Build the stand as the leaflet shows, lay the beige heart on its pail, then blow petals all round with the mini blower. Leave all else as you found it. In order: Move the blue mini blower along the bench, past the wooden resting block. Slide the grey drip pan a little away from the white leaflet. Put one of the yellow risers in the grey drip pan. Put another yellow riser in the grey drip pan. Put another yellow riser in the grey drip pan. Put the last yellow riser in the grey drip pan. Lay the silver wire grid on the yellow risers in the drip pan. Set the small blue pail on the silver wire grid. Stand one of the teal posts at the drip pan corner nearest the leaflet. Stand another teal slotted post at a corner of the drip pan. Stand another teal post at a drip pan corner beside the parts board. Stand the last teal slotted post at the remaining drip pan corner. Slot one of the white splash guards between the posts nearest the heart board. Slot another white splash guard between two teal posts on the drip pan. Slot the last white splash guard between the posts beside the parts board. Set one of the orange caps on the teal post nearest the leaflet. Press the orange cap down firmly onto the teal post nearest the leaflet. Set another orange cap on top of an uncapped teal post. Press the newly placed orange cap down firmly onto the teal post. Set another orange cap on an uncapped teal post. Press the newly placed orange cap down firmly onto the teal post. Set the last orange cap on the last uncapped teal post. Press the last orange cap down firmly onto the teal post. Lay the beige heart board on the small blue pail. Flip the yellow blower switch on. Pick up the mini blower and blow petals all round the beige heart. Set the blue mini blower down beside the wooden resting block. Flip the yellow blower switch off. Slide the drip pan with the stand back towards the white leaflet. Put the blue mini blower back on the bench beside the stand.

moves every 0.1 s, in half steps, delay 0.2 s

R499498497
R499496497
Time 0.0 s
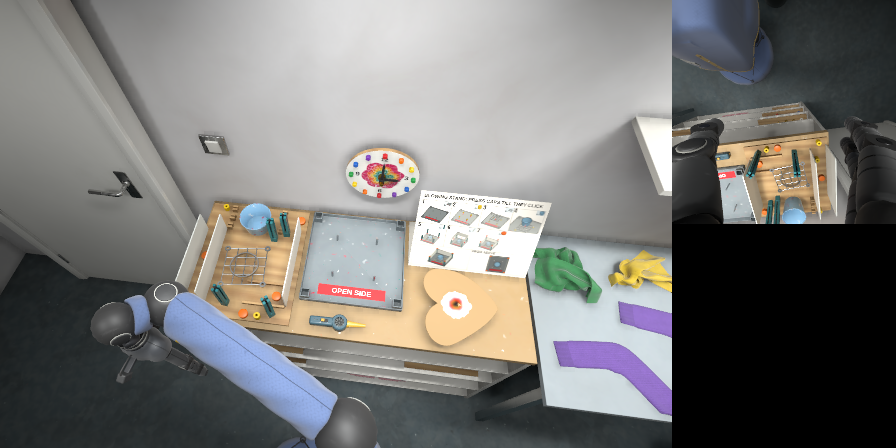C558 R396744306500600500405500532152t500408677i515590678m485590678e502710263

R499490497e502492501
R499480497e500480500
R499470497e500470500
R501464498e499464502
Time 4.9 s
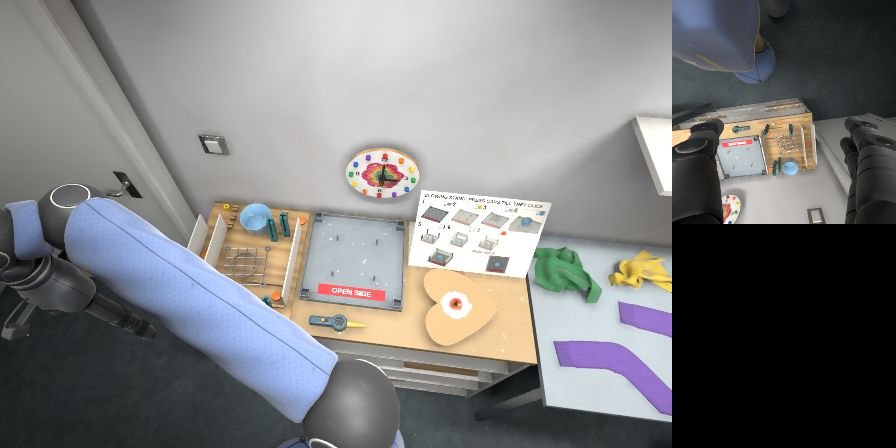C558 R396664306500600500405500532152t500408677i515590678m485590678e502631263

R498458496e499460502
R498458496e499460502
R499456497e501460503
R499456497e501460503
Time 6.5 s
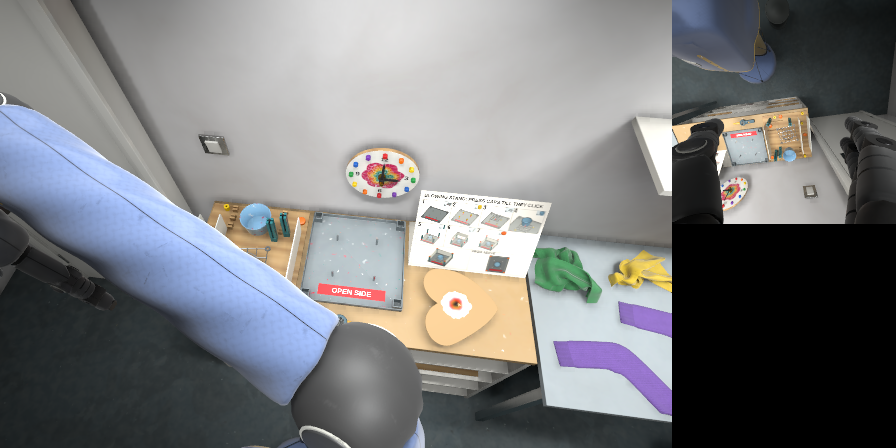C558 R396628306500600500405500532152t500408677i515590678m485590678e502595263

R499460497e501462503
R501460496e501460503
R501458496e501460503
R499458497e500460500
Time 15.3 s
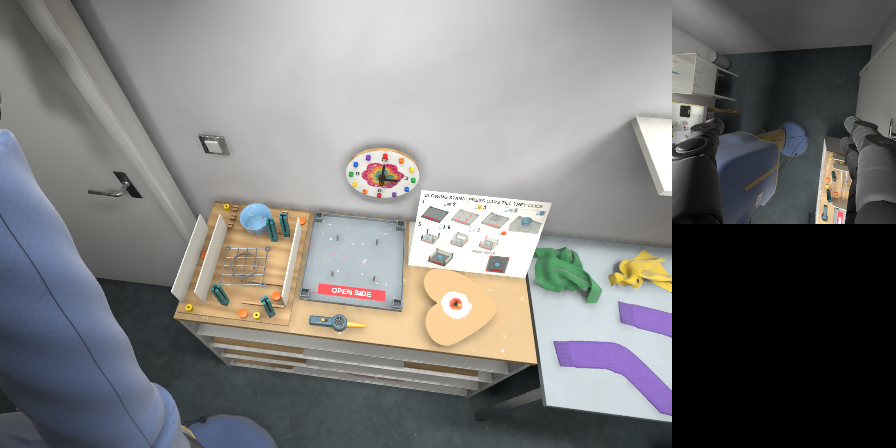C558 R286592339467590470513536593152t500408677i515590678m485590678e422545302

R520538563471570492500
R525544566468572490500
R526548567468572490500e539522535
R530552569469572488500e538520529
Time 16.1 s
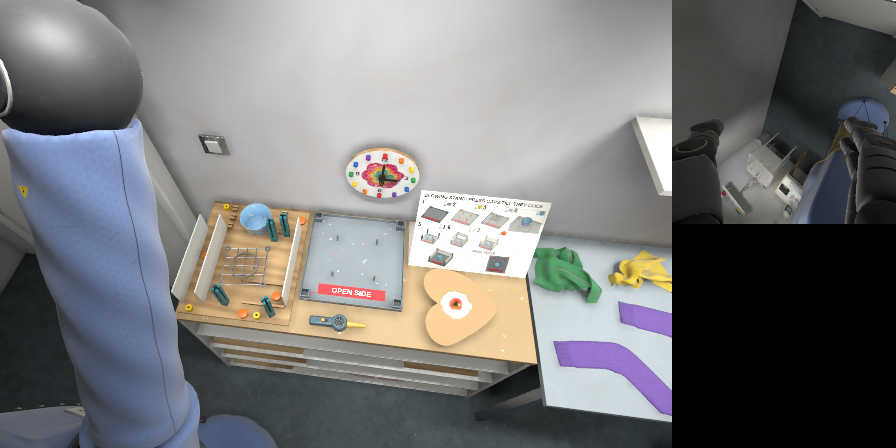C558 R297613371448582474584555505152t500408677i515590678m485590678e440554318

R552576565467572484500
R558580564465574483500
R559582558467572484500
R563586553469570486500e541530526
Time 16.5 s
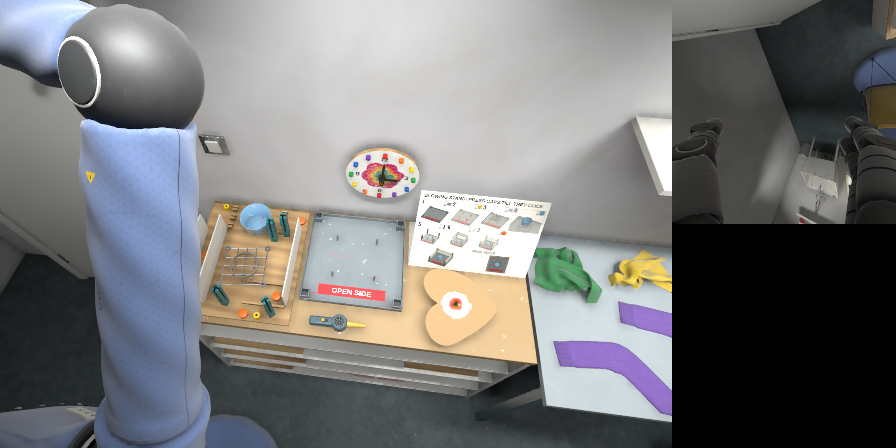C558 R309630387445581481574538445152t500408677i515590678m485590678e451561326

R568590550468570483500
R570588543470568484500
R572590540471568482500
R577592536471568482500
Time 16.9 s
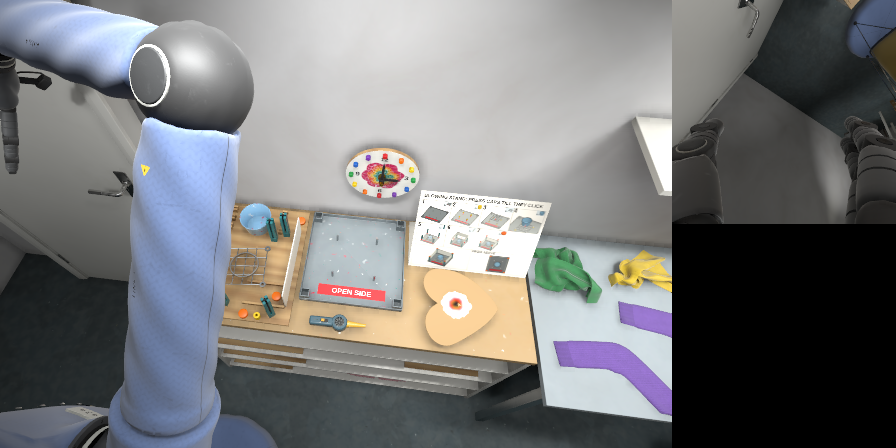C558 R324650399446584490536511407152t500408677i515590678m485590678e460568332

R577590529474564482500
R579590523475562483500
R579586516478560482500
R582586511478560482500
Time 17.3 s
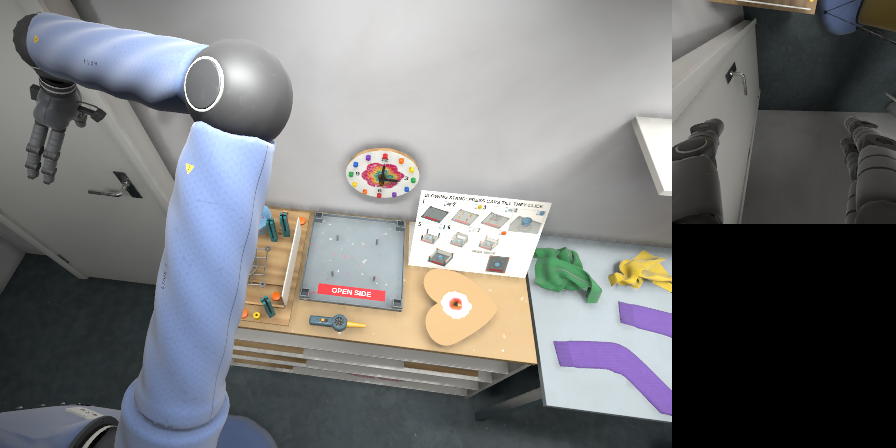C558 R342671408453588496486488402152t500408677i515590678m485590678e470576338

R579580506481558482500
R578576503484554481500e529536518
R578574500485552483500
R577572498485550483500
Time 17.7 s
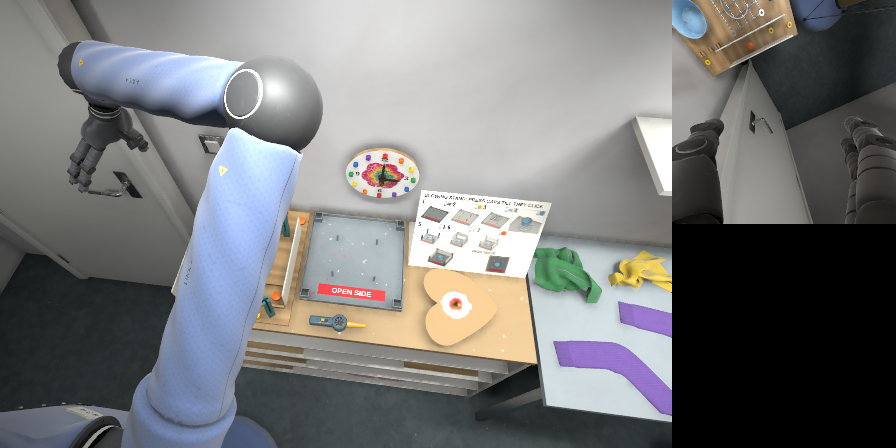C558 R359688411462593500447478418152t500408677i515590678m485590678e478583341

R573566492487548484500
R568560489489544485500
R565554487491540484500e522532513
R562550487491538484500e520532514
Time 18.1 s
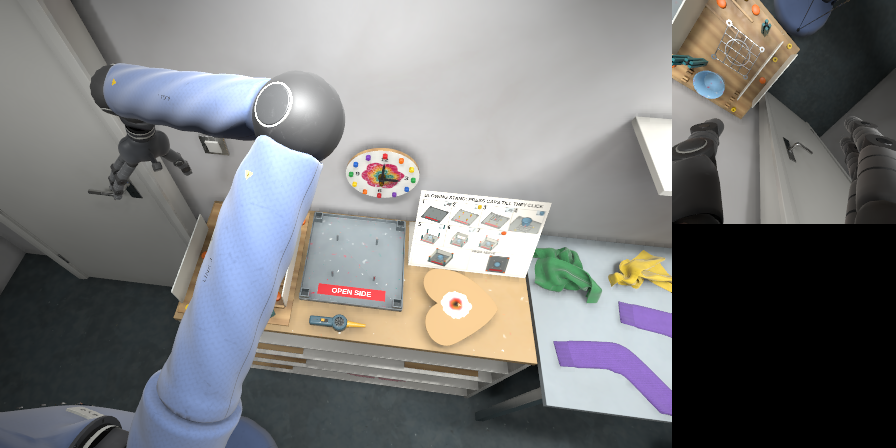C558 R379706411475597502415479452152t500408677i515590678m485590678e485591344

R559550485493536485500e519530511
R555542484495532487500e516526509
R550538484495530487500e516524509
R546534483496528488500e512522508
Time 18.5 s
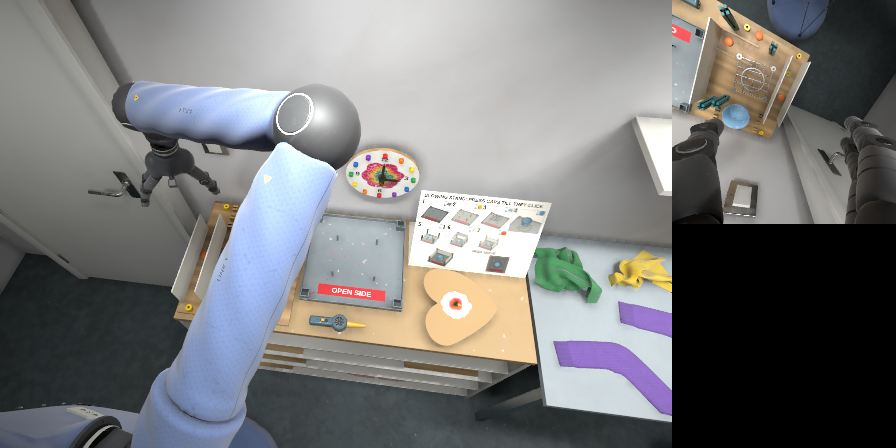C558 R393718408486599502403486479152t500408677i515590678m485590678e490597345

R540528484498524489500e513520506
R536524486497522491500e511520505
R530520489497518491500e508518506
R525516488498514492500
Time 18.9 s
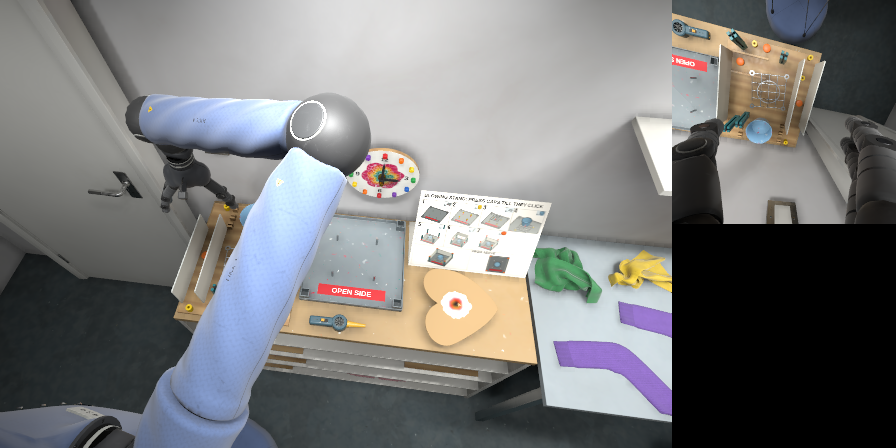C558 R404725405494600501400494500152t500408677i515590678m485590678e494601346

R520512489499510494500
R513508492499508494500
R507504493499506497500
R502500497
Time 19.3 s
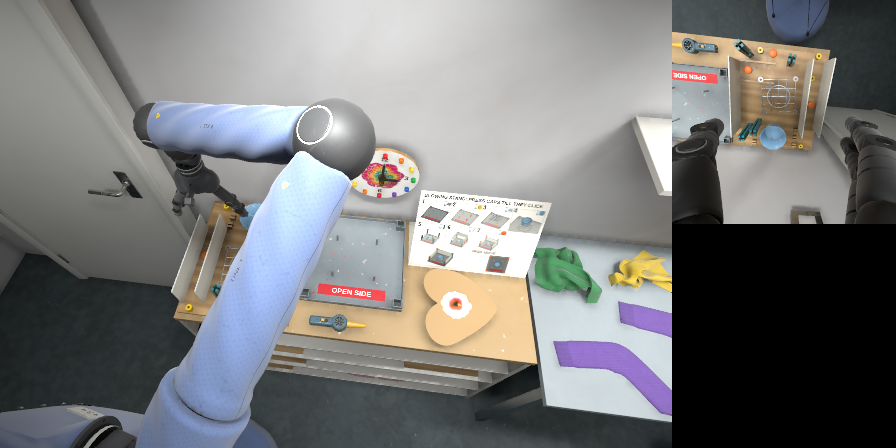C558 R410730403499600500401499510152t500408677i515590678m485590678e496604347

R499498497501502498500
hold
hold
hold
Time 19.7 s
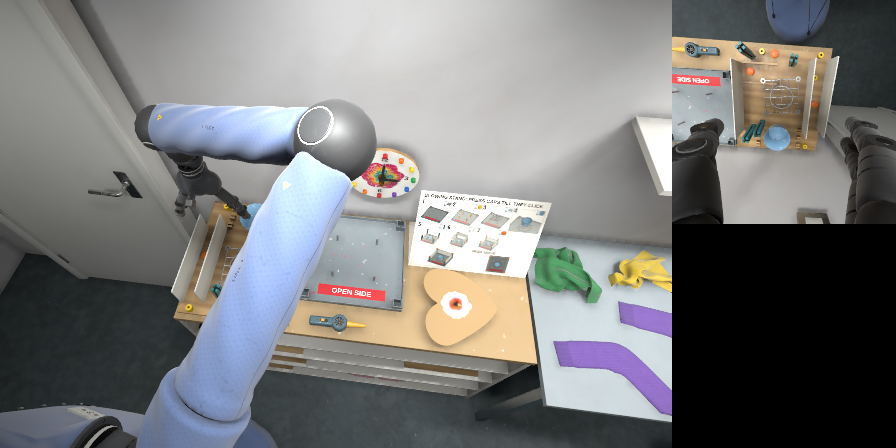C558 R411730403500600500401500513152t500408677i515590678m485590678e496604347

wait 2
R495496497
hold
R495496497
hold
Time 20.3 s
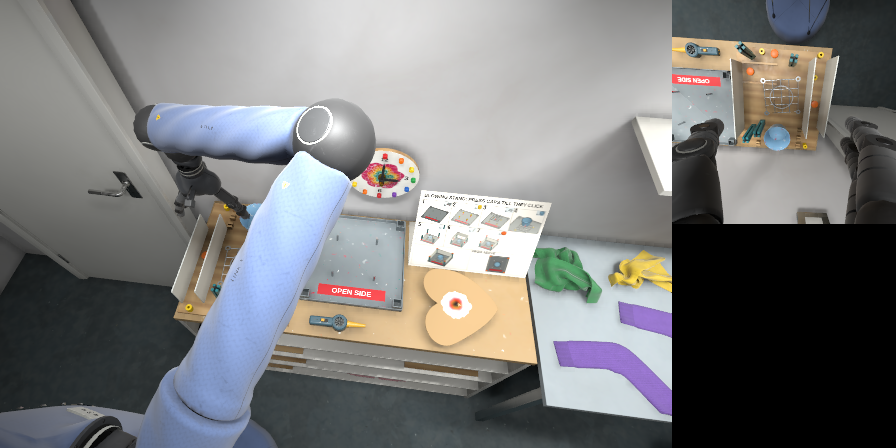C558 R411730403500600500401500513152t500408677i515590678m485590678e496604347

hold
R503484495498496499500t500503500i500497500m500497500
R512480489498490499500t500512500i500489500m500489500
R537514472497476498500i500489500m500489500
R564558454493462495500t500510499i500490499m500489499
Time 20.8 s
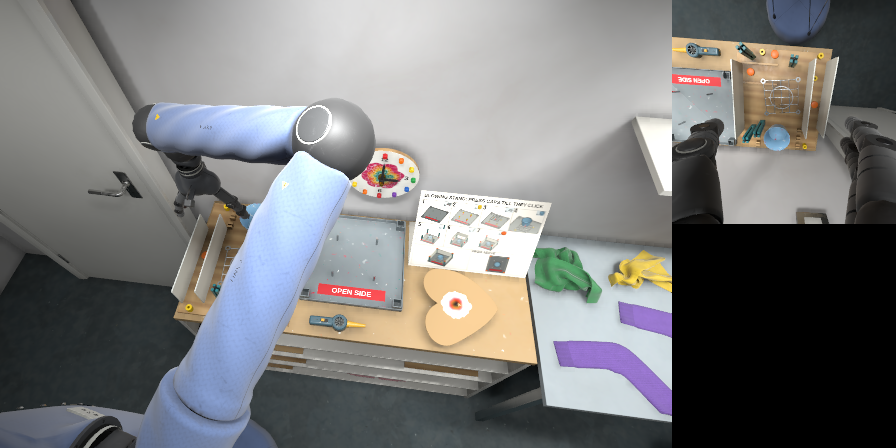C558 R411729403500600500401500511152t500409677i515589678m485589678e496603346

R578582447493454495500t500507499i500489499m500489499e546532490
R582586445492452494500t500507500i500489500m500489500e543532491
R578584444493452493500t500506500i500488500m500488500e548550494
R576586443493450493500t500507500i500487500m500487500e562574495
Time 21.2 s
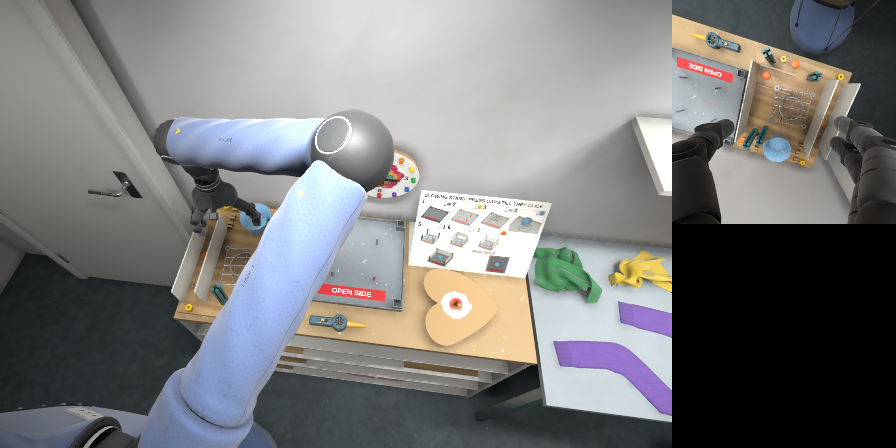C558 R424739394503600497401503485128t500423677i515574678m485573678e504607343

R579586443493450493500t500507500i500488500m500488500
R582586442492450494500t500508500i500488500m500488500
R580586441492450494500t500508500i500488500m500488500
R578584444495452494500t500509500i500488500m500488500e536544486
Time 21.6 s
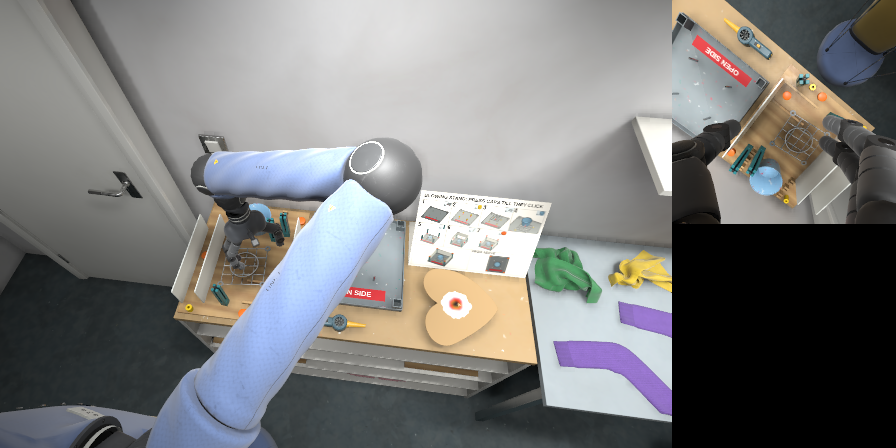C558 R443759383510599494414505449104t500432677i515559678m485558678e515619341

R579586443493450493500t500510500i500488500m500488500e532542488
R579582445493452493500t500510500i500488500m500488500e535546485
R578584444495452494500t500510500i500488500m500489500e555574473
R574580446495454494500t500511500i500495500m500495500e563586466
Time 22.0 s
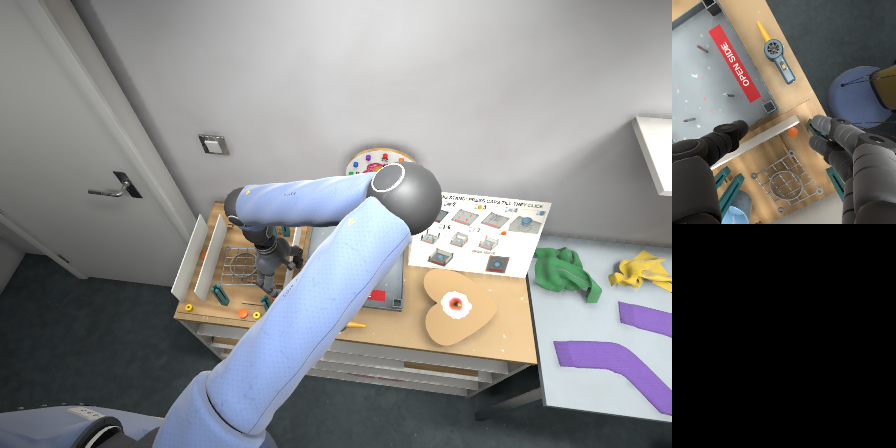C558 R461778371516598493439504421078t500443677i515544678m485544678e524629339

R574578446495456494500t500512500i500496500m500496500e553572466
R571576450495456494500t500512500e541556470
R550562464496468495500t500502500i500497500m500497500e537556472
R526546479498482496500t500510498i500490498m500490498e532560476
